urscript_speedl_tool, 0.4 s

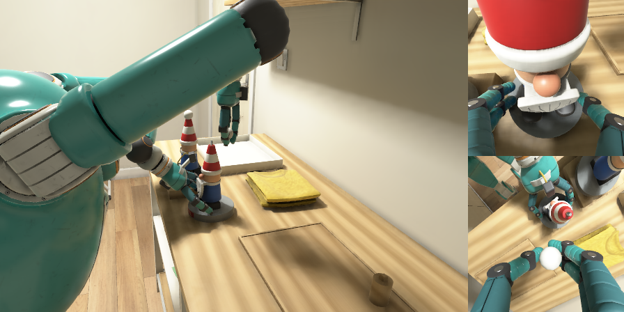R -9 263 815, -1 100 1, 22 -1 98, 5, tips 0 -11 144, 12 11 145, -12 11 146. L -67 458 860, 70 69 20, 20 7 -98, 92, tips 0 55 145, 12 -54 147, -12 -54 147. Base. Camera 499, 1 35 93, 100 -3 0

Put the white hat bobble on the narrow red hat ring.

speedl(in_tool([-0.171, -0.126, 0.105, 0.00, 0.00, 0.52]), a=5) # right
rq_move(234) # right
set_thumb([0.000, -0.003, 0.001]) # right
set_index([0.000, 0.003, 0.002]) # right
set_middle([0.000, 0.003, 0.001]) # right
speedl(in_tool([0.000, 0.000, 0.000, 0.00, 0.00, 0.00]), a=5) # left
rq_move(59) # left
set_thumb([0.000, 0.000, 0.000]) # left
set_index([0.000, 0.000, 0.000]) # left
set_middle([0.000, 0.000, 0.000]) # left
set_base([0.000, 0.000, 0.000])
